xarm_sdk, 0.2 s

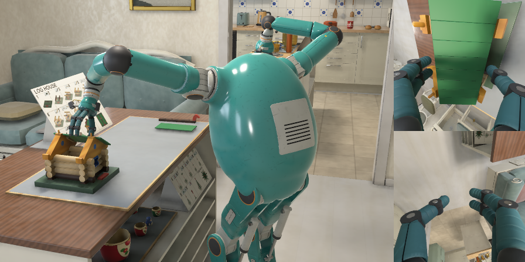R 402 -394 286, 28 -11 -95, 83 52 19, 34, tips 0 -26 145, 12 25 147, -12 25 147. L 249 612 156, -36 44 -82, 51 -64 -57, 94, tips 0 56 146, 12 -55 147, -12 -55 147. Base. Camera -1279 1148 669, 79 -54 -30, -57 -83 -1
right.set_servo_cartesian([402.0, -393.9, 286.1, 168.9, 13.7, 119.3])
right.set_gripper_position(226)
right.move_thumb(0.0, -25.9, 145.4)
right.move_index(11.5, 24.7, 146.7)
right.move_middle(-11.5, 24.7, 146.8)
left.set_servo_cartesian([248.5, 612.0, 156.4, -145.6, 0.3, 38.8])
left.set_gripper_position(632)
left.move_thumb(0.0, 56.1, 145.7)
left.move_index(11.5, -54.6, 147.0)
left.move_middle(-11.5, -54.9, 146.6)
base.move(0.0, 0.0, 0.0)

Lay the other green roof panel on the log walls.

right.set_gripper_position(230)
right.move_thumb(0.0, -26.5, 145.6)
right.move_index(11.5, 25.0, 146.8)
right.move_middle(-11.5, 25.0, 146.8)
left.set_servo_cartesian([252.7, 606.3, 166.4, -145.6, 0.3, 38.8])
left.set_gripper_position(636)
left.move_thumb(0.0, 56.0, 145.7)
left.move_index(11.5, -54.5, 146.9)
left.move_middle(-11.5, -55.4, 146.5)
